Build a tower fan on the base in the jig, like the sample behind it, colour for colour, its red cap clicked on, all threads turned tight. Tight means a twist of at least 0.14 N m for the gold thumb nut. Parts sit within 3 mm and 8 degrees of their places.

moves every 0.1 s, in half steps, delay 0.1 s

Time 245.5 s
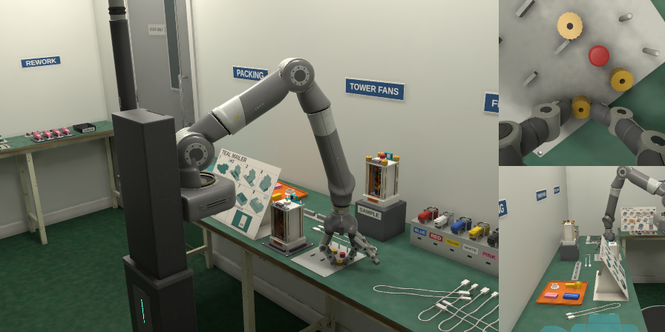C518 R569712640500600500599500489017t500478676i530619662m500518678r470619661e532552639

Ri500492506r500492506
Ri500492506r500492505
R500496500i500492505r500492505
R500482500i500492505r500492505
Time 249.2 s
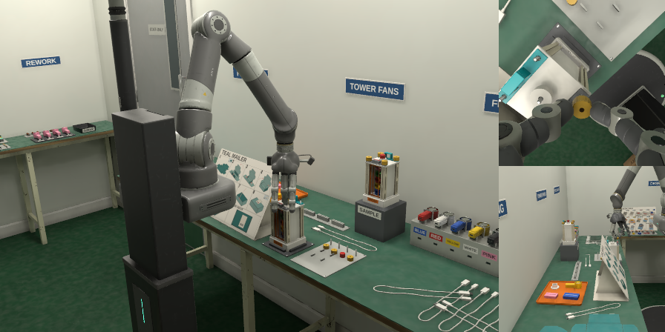C518 R525665671500600500483500401017t500479675i530596676m500519678r470594677e468516660

R500510500
R500510500
R500510500
R500510500
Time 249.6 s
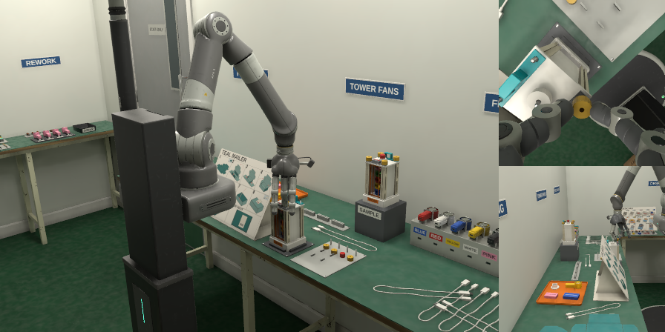C518 R525667671500600500483500401017t500479675i530595676m500519678r470594677e470518662

R500512500
R500508500
hold
hold
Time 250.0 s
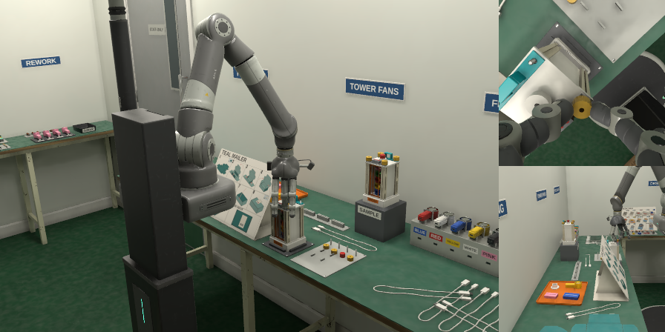C518 R525670671500600500483500401016t500479675i530595676m500518678r470594677e471519663

hold
hold
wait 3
R499500497500542500500
R499500497498586499500
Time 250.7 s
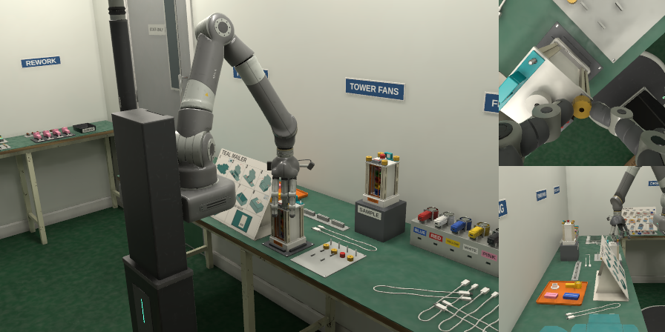C518 R525670671500600500479500402016t500479675i530595676m500518678r470594677e471519663

R498502499498600499500
R500502500500600500500
R501500498500600500500
R501500498500602500500
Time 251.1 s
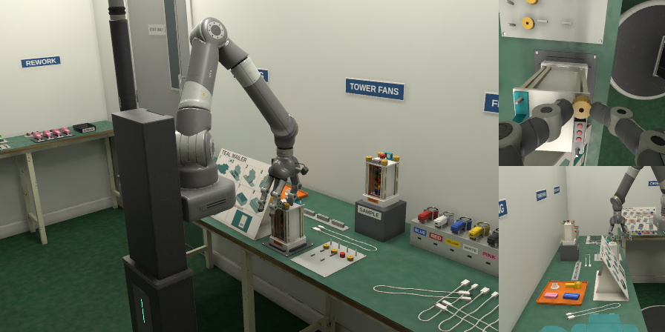C518 R525670671500600500418500443016t500479675i530595676m500518678r470594677e465522671

R498502499500602500500
R499502497500594500500
R499500497500558500500
R501500498500520500500
